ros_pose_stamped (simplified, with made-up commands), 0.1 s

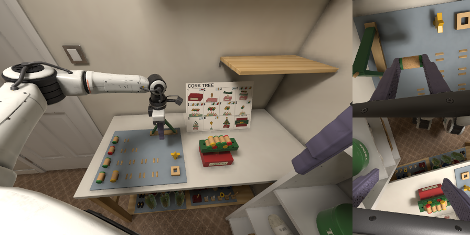R 310 -200 384, 0 0 -100, 0 100 0, 128. L 494 234 122, 0 0 -100, -91 -42 0, 43. Base. Head 20 41. Camera 149 29 567, 71 26 -66, 35 -94 0
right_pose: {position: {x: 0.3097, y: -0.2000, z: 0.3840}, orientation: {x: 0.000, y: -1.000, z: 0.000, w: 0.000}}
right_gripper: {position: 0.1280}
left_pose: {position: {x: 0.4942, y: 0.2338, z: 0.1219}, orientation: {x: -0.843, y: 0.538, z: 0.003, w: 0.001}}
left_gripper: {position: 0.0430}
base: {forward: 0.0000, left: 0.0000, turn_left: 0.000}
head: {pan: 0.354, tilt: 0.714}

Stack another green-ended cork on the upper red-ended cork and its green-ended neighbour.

right_pose: {position: {x: 0.3099, y: -0.2003, z: 0.3838}, orientation: {x: 0.000, y: -1.000, z: 0.000, w: 0.000}}
left_pose: {position: {x: 0.5031, y: 0.1806, z: 0.1369}, orientation: {x: -0.843, y: 0.539, z: 0.000, w: 0.000}}
left_gripper: {position: 0.0310}
base: {forward: -0.0002, left: 0.0000, turn_left: 0.000}
